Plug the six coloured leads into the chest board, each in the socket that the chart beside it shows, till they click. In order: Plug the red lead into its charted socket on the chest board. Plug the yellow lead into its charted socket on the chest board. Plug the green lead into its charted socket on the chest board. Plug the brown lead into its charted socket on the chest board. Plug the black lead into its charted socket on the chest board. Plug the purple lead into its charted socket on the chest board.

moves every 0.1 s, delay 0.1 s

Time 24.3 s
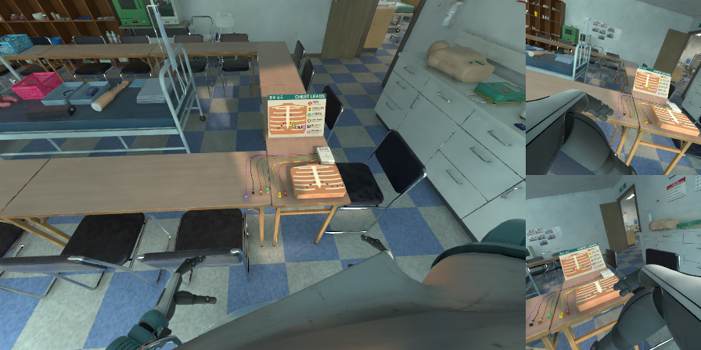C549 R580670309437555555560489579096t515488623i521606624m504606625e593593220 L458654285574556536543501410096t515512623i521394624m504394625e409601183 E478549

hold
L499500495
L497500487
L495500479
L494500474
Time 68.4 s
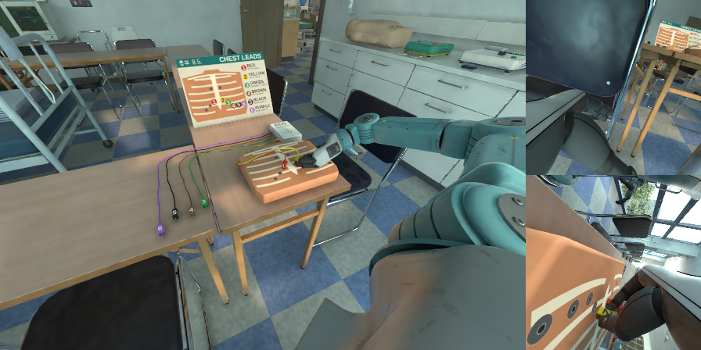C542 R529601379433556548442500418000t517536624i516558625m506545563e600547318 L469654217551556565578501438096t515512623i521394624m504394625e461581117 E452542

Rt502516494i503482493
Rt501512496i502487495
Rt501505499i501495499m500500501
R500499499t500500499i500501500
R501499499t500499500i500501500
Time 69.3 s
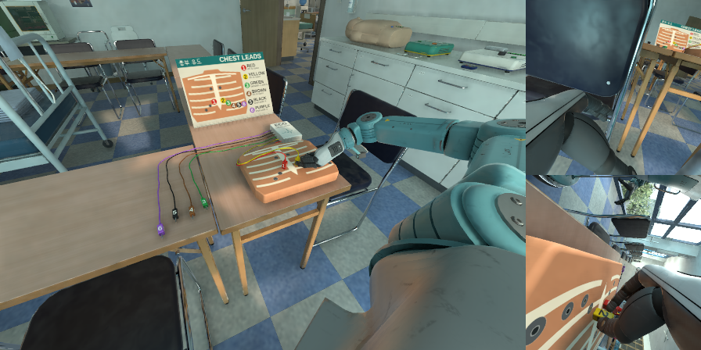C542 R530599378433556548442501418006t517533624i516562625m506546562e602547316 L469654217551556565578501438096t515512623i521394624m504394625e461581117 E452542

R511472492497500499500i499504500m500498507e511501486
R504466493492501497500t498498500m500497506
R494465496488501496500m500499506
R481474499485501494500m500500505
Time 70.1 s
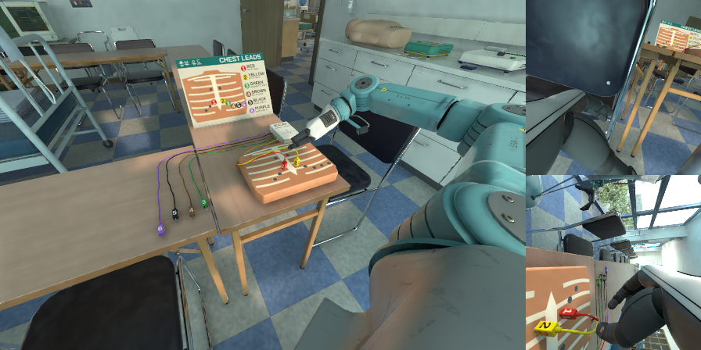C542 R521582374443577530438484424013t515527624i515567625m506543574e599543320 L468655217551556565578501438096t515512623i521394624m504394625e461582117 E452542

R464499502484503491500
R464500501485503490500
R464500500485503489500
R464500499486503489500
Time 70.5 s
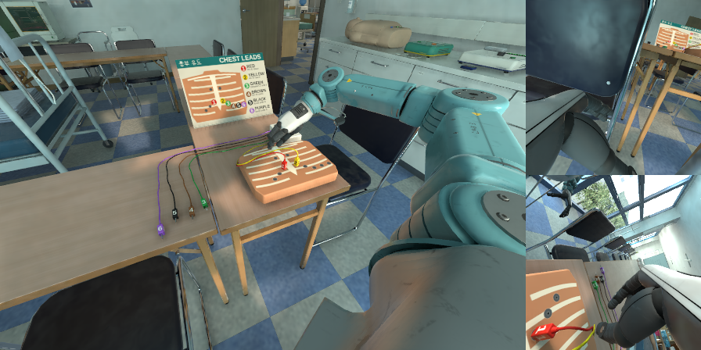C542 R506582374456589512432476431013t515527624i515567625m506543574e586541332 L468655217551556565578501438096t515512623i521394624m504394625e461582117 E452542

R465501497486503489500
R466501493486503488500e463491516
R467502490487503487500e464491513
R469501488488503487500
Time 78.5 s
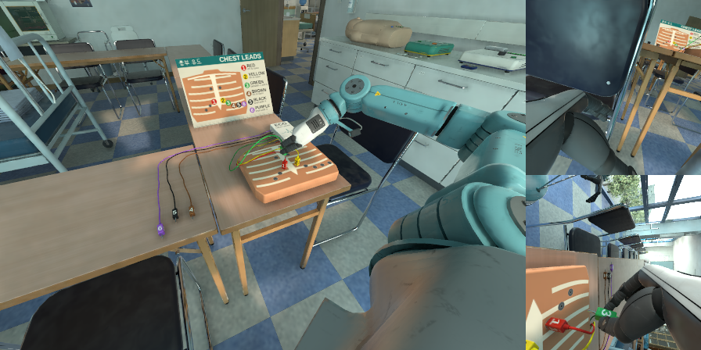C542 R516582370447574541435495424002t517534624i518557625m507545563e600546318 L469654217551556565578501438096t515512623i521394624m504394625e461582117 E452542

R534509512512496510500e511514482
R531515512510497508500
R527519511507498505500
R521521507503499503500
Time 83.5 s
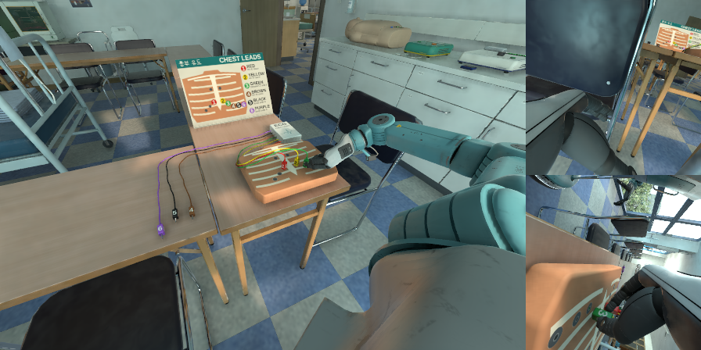C542 R537600377434556550440500420005t519533623i516560625m507545563e605555310 L468655217551556565578501438096t515512623i521394624m504394625e461582117 E452542

R510471491498501499500m500497505e508499487
R502465491494502496500t497496501m500499507e506495491
R491465491490503493500
R478474490487504491500m500500504
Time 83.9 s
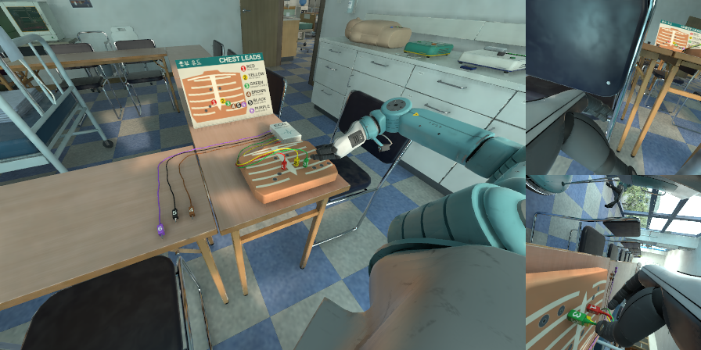C542 R540587373438562548438498422012t516528624i515567625m507542569e608554305 L468655217551556565578501438096t515512623i521394624m504394625e461582117 E452542

R469485489486505490500m499500502
R464493489486506490500m499500502
R462497490485506490500m500500502
R462499490485505490500
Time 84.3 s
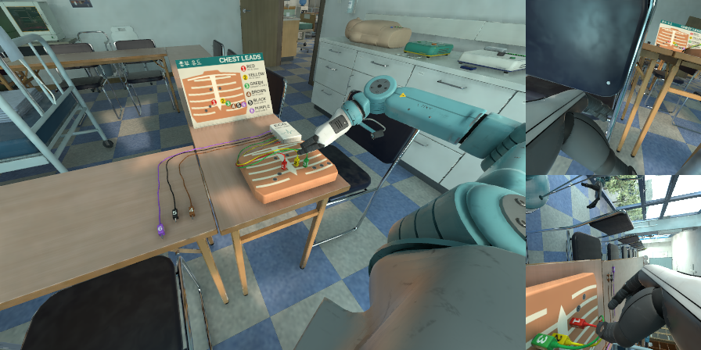C542 R527582368452579538431492428013t515527624i515567625m506542572e606547311 L468655217551556565578501438096t515512623i521394624m504394625e461582117 E452542

R462500490485505490500m500501502
R463500490485506490500
R463500491485506490500
R463501491485505490500
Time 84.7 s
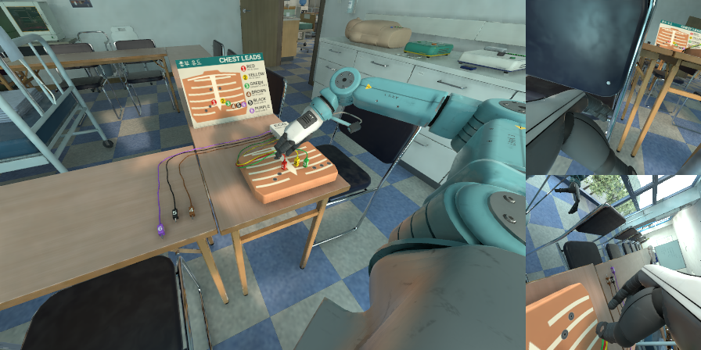C542 R511582363467592522424488436013t515527624i515567625m506543574e597542322 L468655217551556565578501438096t515512623i521394624m504394625e461582117 E452542

R462501491485505489500
R462501490485506489500
R463501490485506490500
R463502491486506490500e461492521
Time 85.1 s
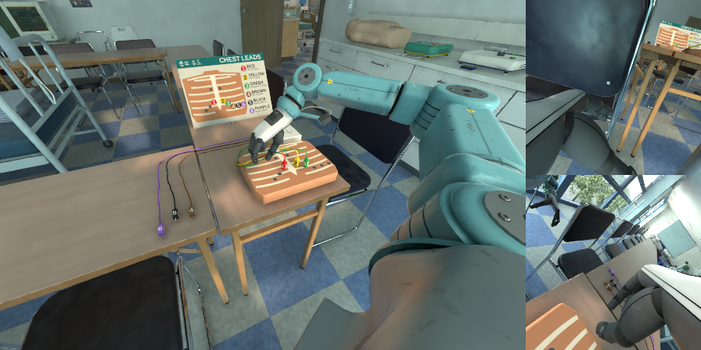C542 R496583358484599502417488446013t515527624i515567625m506543574e583540334 L468655217551556565578501438096t515512623i521394624m504394625e461582117 E452542

R463502491486505490500
R463501492486505490500
R463503491485505490500
R463506491485506490500
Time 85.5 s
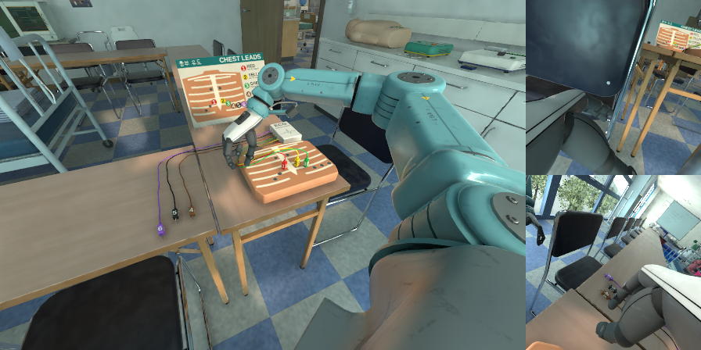C542 R481583354498598481411490455013t515527624i515567625m506543574e565537342 L468654217551556565578501438096t515512623i521394624m504394625e461582117 E452542

R464510491485506489500
R465514492486506490500
R467517492486505490500
R469521492488505492500
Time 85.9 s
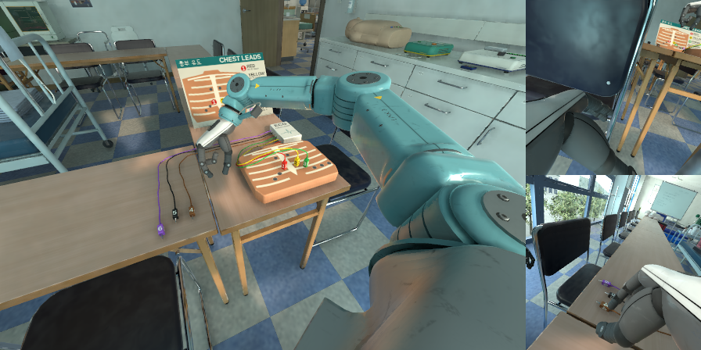C542 R466588349511591459407495464013t515527624i515567625m506543574e545538345 L468654217551556565578501438096t515512623i521394624m504394625e461582117 E452542

R471524492491504493500
R476525493494502496500
R480523494497501498500
R484519496499501499500
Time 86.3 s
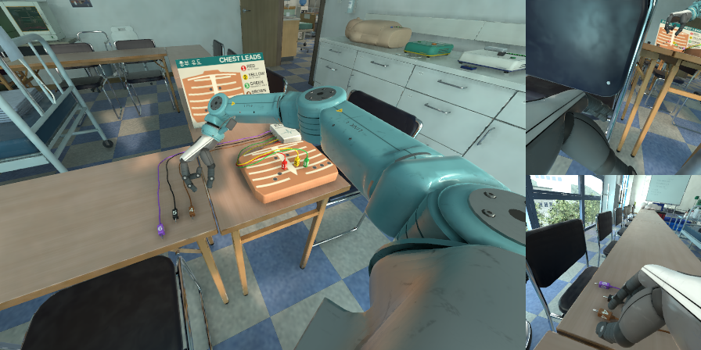C542 R455598345517583447405499468013t515527624i515567625m506543574e528544344 L468654217551556565578501438096t515512623i521394624m504394625e461582117 E452542

R488514497
R494508498
hold
hold
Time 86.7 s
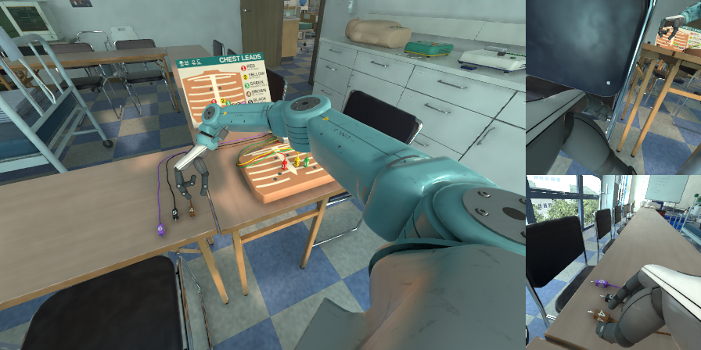C542 R450603344517583447405500469013t515527624i515567625m506543574e521548342 L468654217551556565578501438096t515512623i521394624m504394625e461582117 E452542

hold
R494506495500499500500
R489513490500498500500
R489518488500498500500
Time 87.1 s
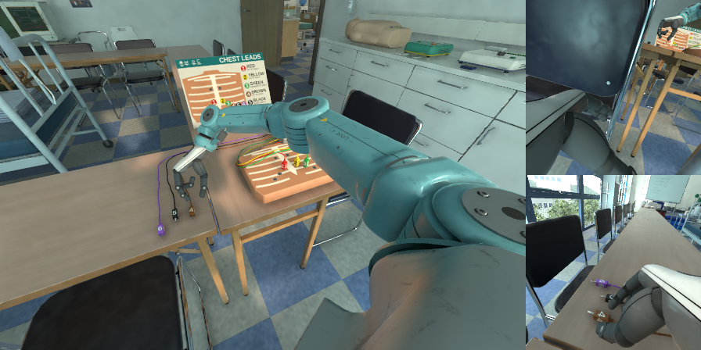C542 R449604343518583447405500468013t515527624i515567625m506543574e520548342 L468654217551556565578501438096t515512623i521394624m504394625e461582117 E452542

R493518490500498500500
R496516493
R499513496t500501500i501498500
R500508498t500504500i501496500
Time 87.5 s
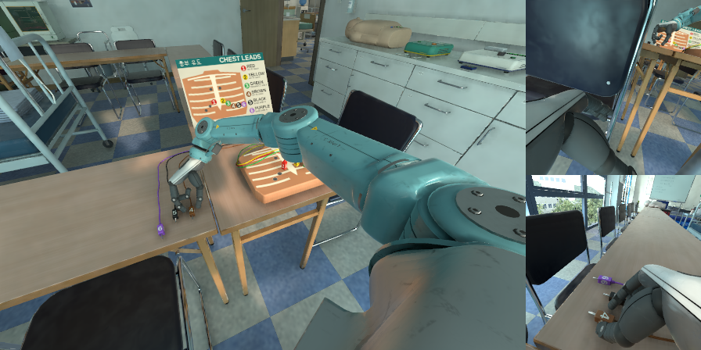C542 R446612339519583447406500466013t515527624i515567625m506543574e516553339 L468654217551556565578501438096t515512623i521394624m504394625e461582117 E452542

R500504499
Ri500496500
Rt500503500i500496500
Ri500496500
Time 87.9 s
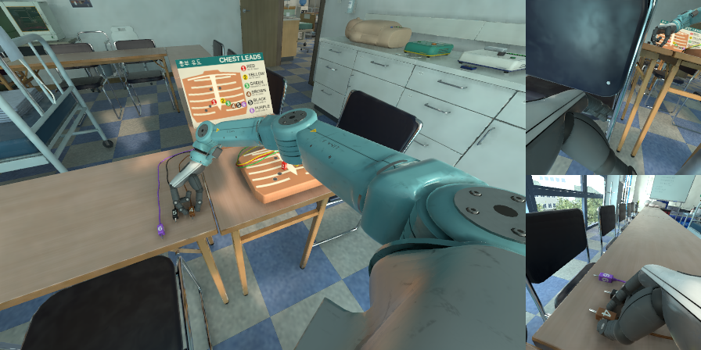C542 R446613339519583447406500466007t516531624i516563625m506543574e516554339 L468654217551556565578501438096t515512623i521394624m504394625e461582117 E452542

Rt499503500i500496500
Rt499503500i500496500
Rt499504500i499500500
Rt500507498i501493498
Rt502522491i504478490m500500497
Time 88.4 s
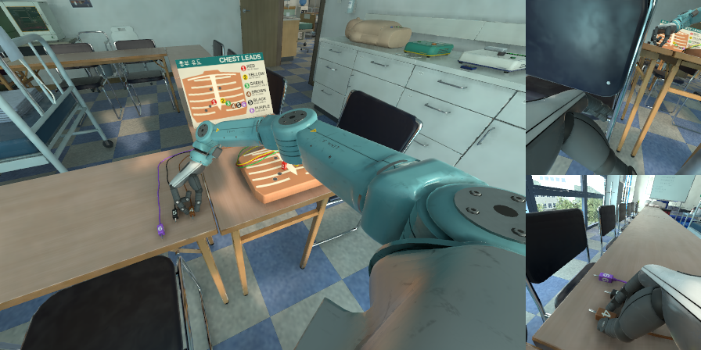C542 R446613339519583448406500466004t516533625i516559626m506543574e516554339 L468654217551556565578501438096t515512623i521394624m504394625e461582117 E452542

Rt504535482i508465480
Rt503529486i506470484m500500497
Rt502521491i503477489m500500497
Rt502515495i503483493m500500497
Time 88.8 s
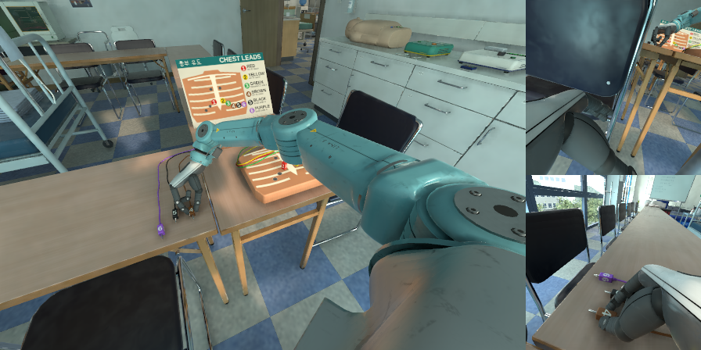C542 R446613339519583448406500466000t516536623i516558625m506543571e516554339 L468654217551556565578501438096t515512623i521394624m504394625e461582117 E452542

Rm500500497
Rm500500497
hold
R501499500t502517494m500500497
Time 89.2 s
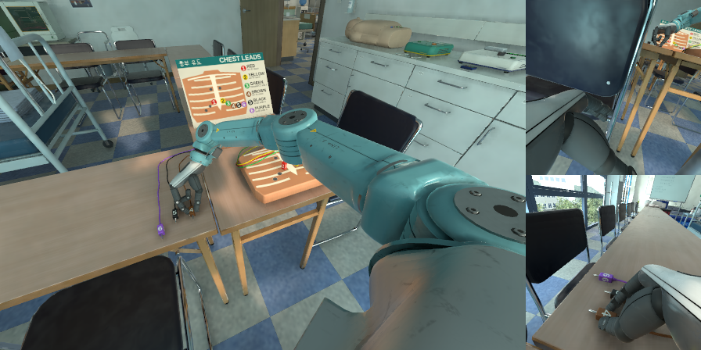C542 R446613339519583447406500466001t516534624i516558625m506544568e516554339 L468654217551556565578501438096t515512623i521394624m504394625e461582117 E452542

R503491501
R505482502m500500497
R507471503502499502500
R509464503504498503500
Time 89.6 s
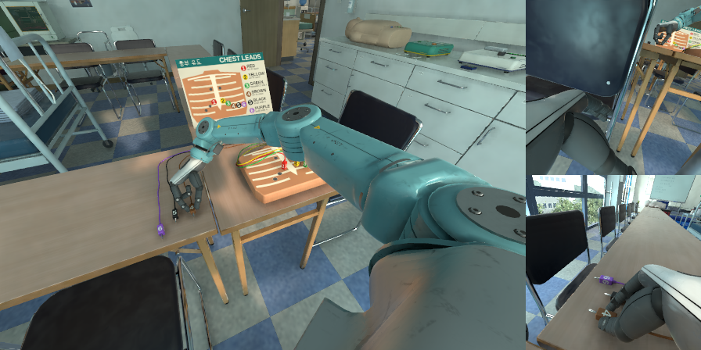C542 R447609339519583448406500466001t516534624i516558625m506544565e518551340 L468654217551556565578501438096t515512623i521394624m504394625e461582117 E452542

R512460504508497506500m500501499
R515460504511496508500t502521492i504479491
R521463506513495510500t502517494i503483493
R526468508514495511500t502521492i504479491e543478503
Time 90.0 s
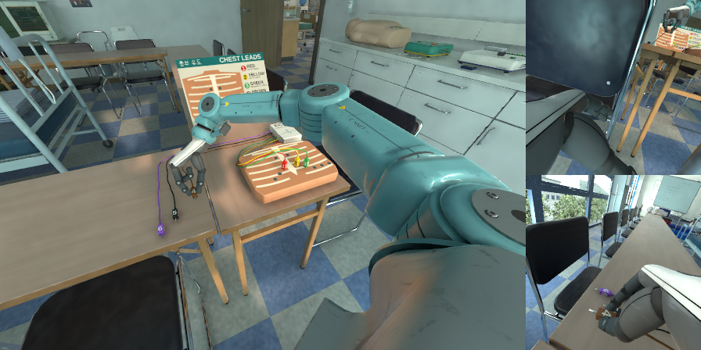C542 R452594341514590458408496462002t516535624i516558625m507545563e530541344 L468654217551556565578501438096t515512623i521394624m504394625e461582117 E452542

R532476510514495511500t503525489i505475488
R536483511514495511500t504528487i506472486
R539491512514494511500t504532485i506469483
R540496513515494511500t505535482i508465479
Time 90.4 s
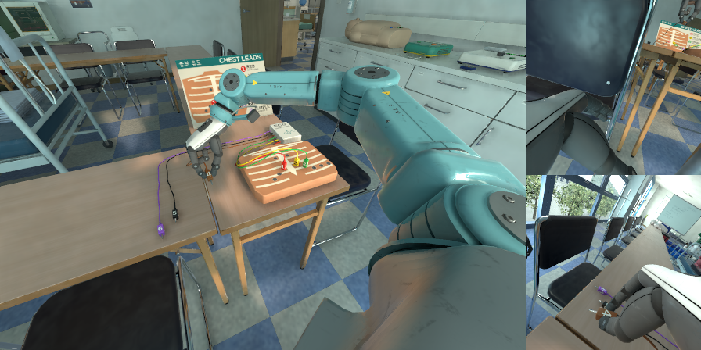C542 R465584346500598479412491454001t516535623i516558625m507545563e550535345 L468655217551556565578501438096t515512623i521394624m504394625e461582117 E452542

R540499513515495511500t505536481i508464478
R540500513514495511500
R540500513514495510500t504533482i507466480
R540501514515495510500t503527488i505472486m500501499
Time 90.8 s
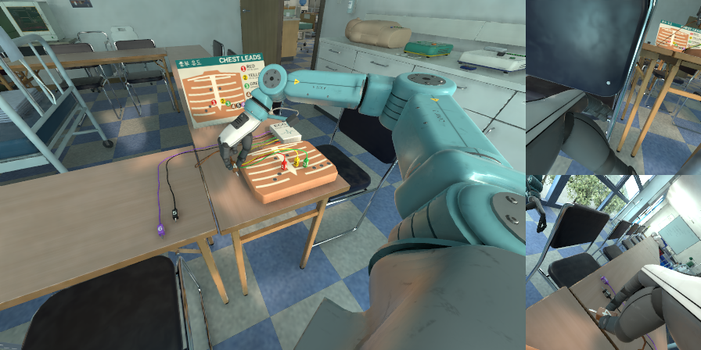C542 R481582352484599501418487445001t516536623i516557625m507545563e571537339 L468655217551556565578501438096t515512623i521394624m504394625e461582117 E452542

R540501514515494511500t502520492i504478490m500501498
R541501513514494511500t502515495i503483493
R540501513514495510500m500499500
R540502513515495510500m500500501e532509472
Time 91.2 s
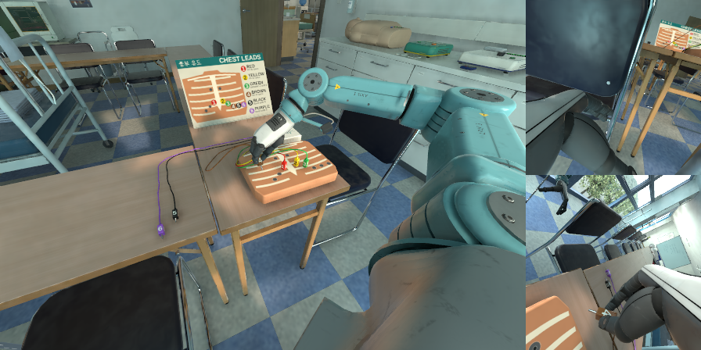C542 R498583359468592520425488436002t516535624i517558625m507546561e589541329 L468655217551556565578501438096t515512623i521394624m504394625e461582117 E452542

R540502514515495511500e528511472
R540502514515494511500e525513473
R540502514515494511500
R540503514515495511500
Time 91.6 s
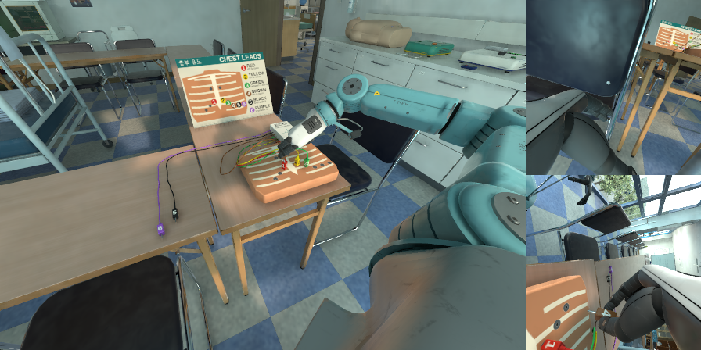C542 R515582365452580537431492428002t516534624i519557625m507546562e602544316 L469654217551556565578501438096t515512623i521394624m504394625e461582117 E452542

R540506515514495510500t503517494
R539508515513495509500
R536514513510497507500e505513489 Le500500500
R531519511507498504500e501513494
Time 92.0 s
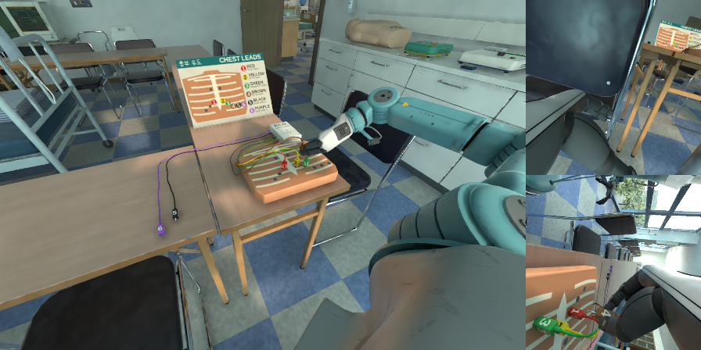C542 R531584372437562547438497422002t516534624i519557625m507546562e607549308 L468655217551556565578501438096t515512623i521394624m504394625e461582117 E452542

R523522509503499502500e499508499
R515522506
R508519504t504517494
R505515502
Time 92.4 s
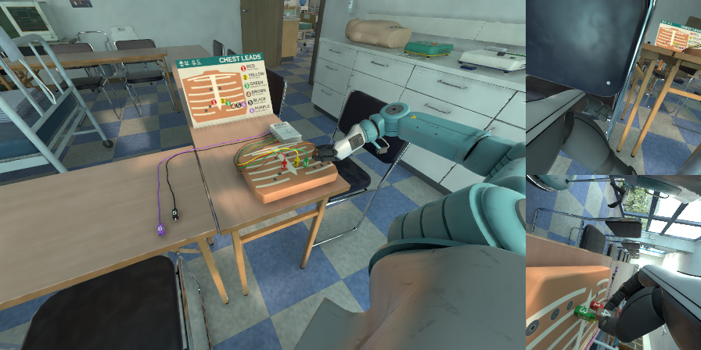C542 R542592375434556549440499420002t516534624i519557625m507546562e607553307 L468655217551556565578501438096t515512623i521394624m504394625e461582117 E452542

R503509501
hold
hold
R499501500
R498502499501500500500
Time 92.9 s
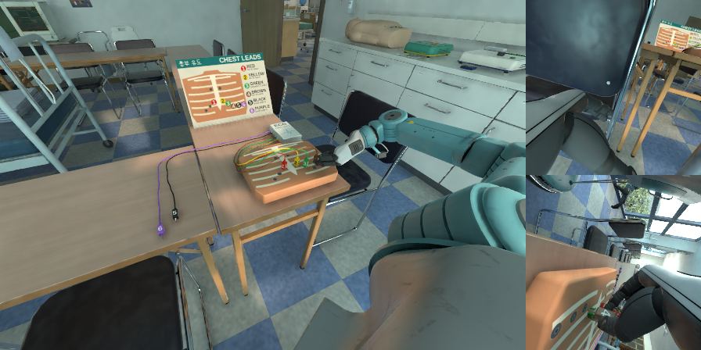C542 R543597376434556550439499420002t517534624i519557625m507546562e607553307 L468655217551556565578501438096t515512623i521394624m504394625e461582117 E452542

R499503499
R500504500
R500505500
R500504500t504517494
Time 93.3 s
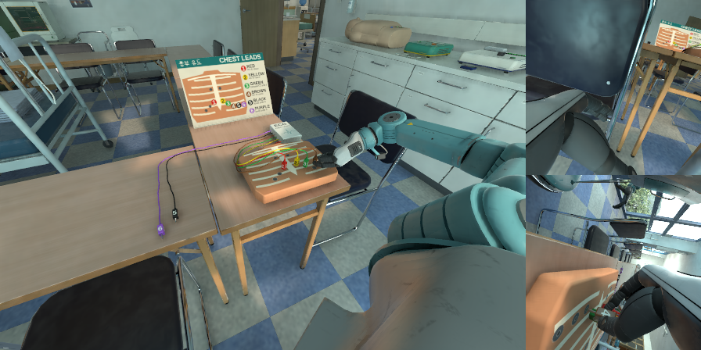C542 R543598376434556550440500420002t517534624i519557625m507546562e607553307 L468655217551556565578501438096t515512623i521394624m504394625e461582117 E452542

R500502500
hold
R500501500
hold
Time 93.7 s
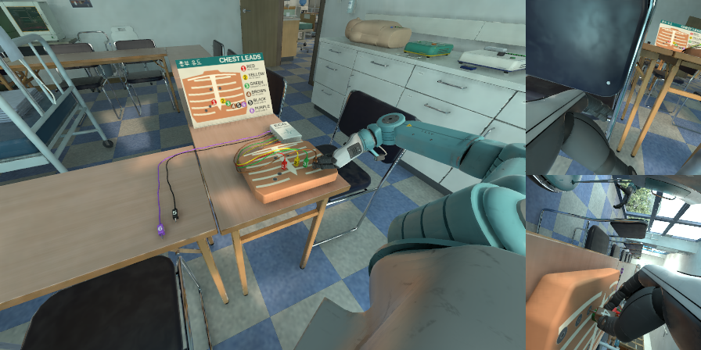C542 R542599376434556550439500420002t517534624i519557625m507546562e607554308 L468655217551556565578501438096t515512623i521394624m504394625e461582117 E452542

hold
R501501501
R501502501
R501503501t505519493i501481492
R501505501t505523490i502478489
